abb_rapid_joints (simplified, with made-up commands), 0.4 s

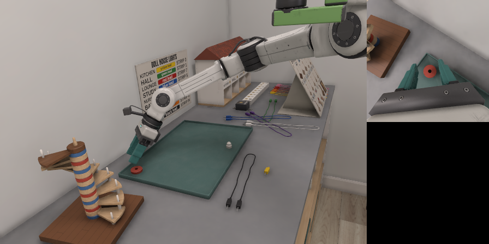R joints 41 78 -109 73 -82 33 -23, 953 89 70, 40 45 -80, 75 -67 0, 52. Torso joints 407. Base. Camera 351 672 509, 51 -77 -38, -85 -51 -10
MoveAbsJ [41.3,77.8,-108.7,73.0,-82.2,33.5,-22.8], v10, fine, tool0;
g_MoveTo 51.9;
Set_torso [407.0];
Set_base [0.0,0.0,0.0];

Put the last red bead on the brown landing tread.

MoveAbsJ [40.2,73.0,-109.3,68.3,-82.3,31.4,-27.1], v150, fine, tool0;
Set_base [0.2,-0.2,0.0];
